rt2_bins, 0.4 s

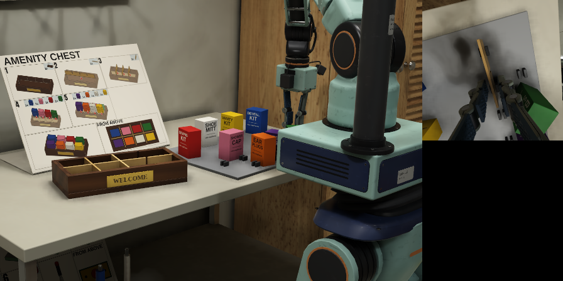R 468 -317 909, 1 -1 -100, -100 -6 -1, 20. Base. Camera -745 1118 1389, 71 -66 -26, -68 -74 2

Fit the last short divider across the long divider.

0 128 128 125 128 128 128 255 128 128 128
